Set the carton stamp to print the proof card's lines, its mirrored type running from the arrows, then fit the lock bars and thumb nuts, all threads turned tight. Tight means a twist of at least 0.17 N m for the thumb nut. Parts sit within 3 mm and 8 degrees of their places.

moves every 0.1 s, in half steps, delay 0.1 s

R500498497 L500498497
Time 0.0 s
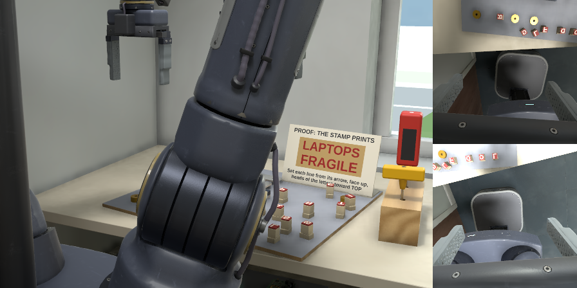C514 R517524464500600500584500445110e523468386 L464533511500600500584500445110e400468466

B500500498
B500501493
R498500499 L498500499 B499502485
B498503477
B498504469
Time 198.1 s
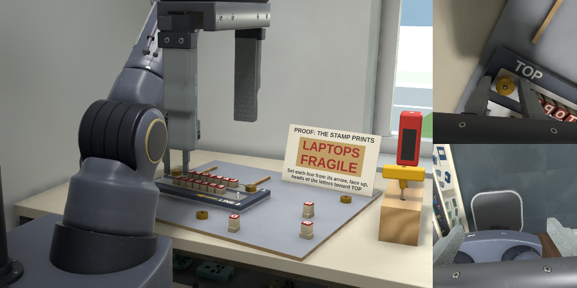C514 R501524362500600500458500409110e425468344 L476597575501600500600499493035e488488517

L498498499500382500500
L498498499500380500500
L498498499500382500500
L498498499500382500500
L498498499500382500500
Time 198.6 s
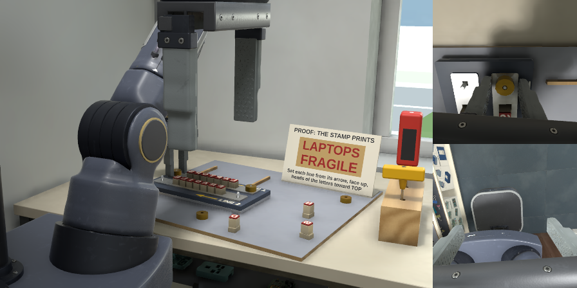C514 R501524362500600500458500409110e425468344 L476597575501600499555500584035e494491516

L498498499499382502500
L498498499499380502500
L498498499500386500478
L497500497500418500500
L497500497500452500500
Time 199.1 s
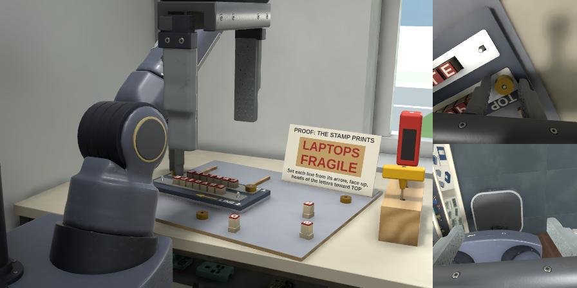C514 R501524362500600500458500409110e425468344 L476597575500600499455501589035e501494516

L498498499500480500500
hold
hold
hold
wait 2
L498498499500546500500
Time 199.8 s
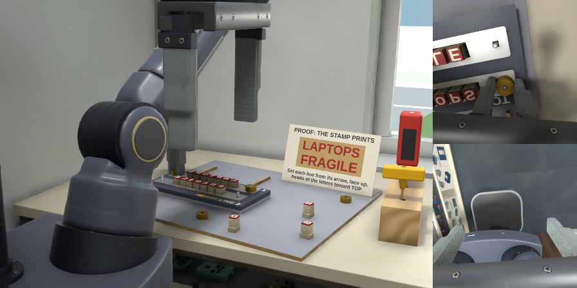C514 R501524362500600500458500409110e425468344 L476597575501600499436501577023e502495516

L498498499501594498500
L498498499501614498500
L498498499501616498500
L498498499501616498500
L498498499501618498500
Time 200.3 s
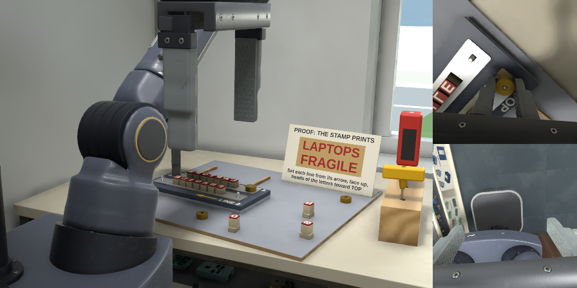C514 R501524362500600500458500409110e425468344 L476597575500600499504501600023e497492516

L498498499501620498500
L498498499501618498500
L498498499501616498500
L498498499500618497500
L498498499500616497500
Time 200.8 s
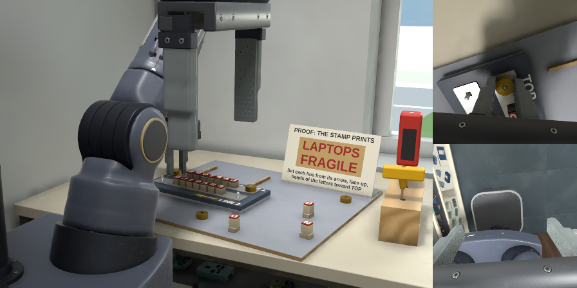C514 R501524362500600500458500409110e425468344 L476597575500600499590501544023e491490517

L497498497500616497500
L497498497503618497500
L497498497501620498500
L497498497501616498500
L497498497498616499500
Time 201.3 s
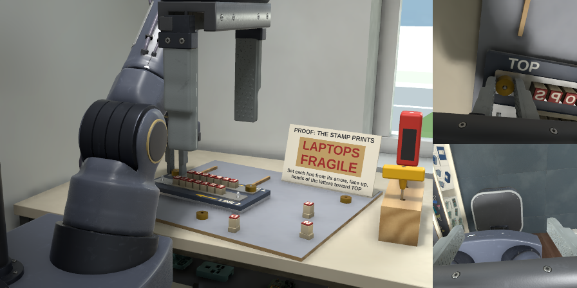C514 R501524362500600500458500409110e425468344 L476597575500600500582500443023e485487517

L497498497500620500500
L497498497500614500500
L497498497500588500500
L497498497500560500500
L496498499500546500500
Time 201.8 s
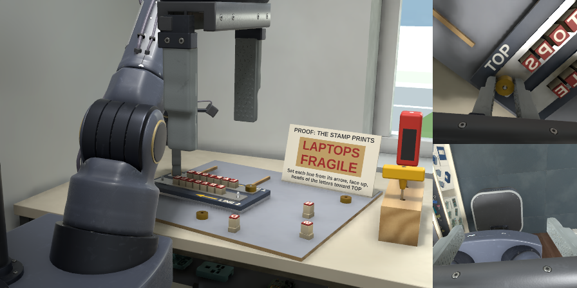C514 R501524362500600500458500409110e425468344 L476597575500600499500499400023e481486517

L496498499500542500500
L496498499500530500500
L496498499500520500500
L498498499500498500500
hold
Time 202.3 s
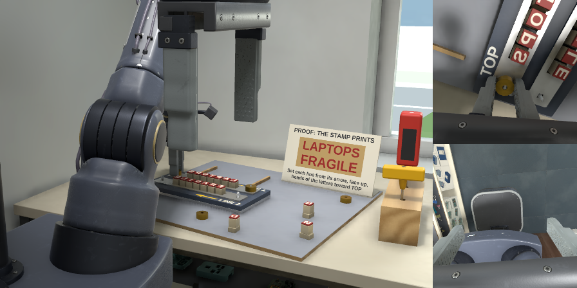C514 R501524362500600500458500409110e425468344 L476597575500600499470499405023e479486517

hold
hold
hold
L498498499500504500500
L498498499500508500500
L498498499500512500500
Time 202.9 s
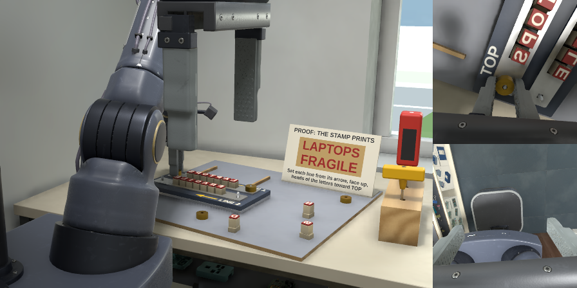C514 R501524362500600500458500409110e425468344 L476597575500600499472500404023e479486517

L498498499500514500500
hold
L498498499500496500500
hold
hold
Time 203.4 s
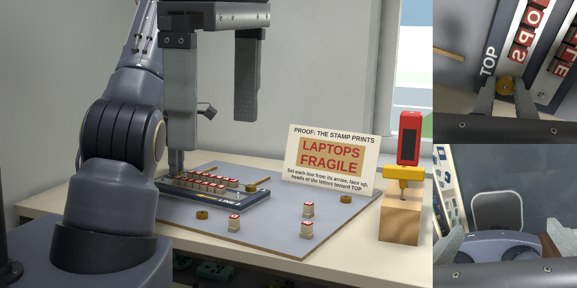C514 R501524362500600500458500409110e425468344 L476597575500600499468499405023e479486517

hold
hold
L498498499500504500500
L498498499500508500500
L498498499500510500500
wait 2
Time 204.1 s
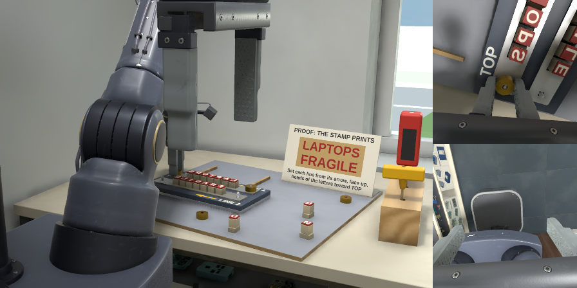C514 R501524362500600500458500409110e425468344 L476597575500600499466499406023e479486517

L498498499500502500511
hold
hold
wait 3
L500496497
L500486497
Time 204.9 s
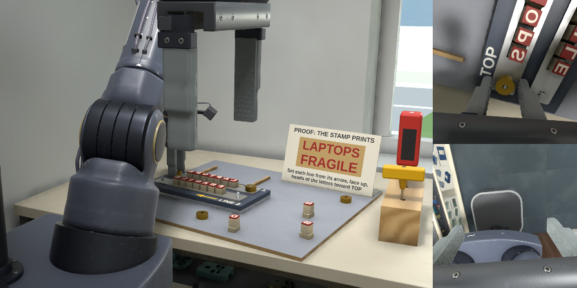C514 R501524362500600500458500409110e425468344 L476597575500600499465499406034e479486517

L501474493500496500500
L506468471500474500500
L515466442500448500500
L525478411500420500500
L532492391500400500500
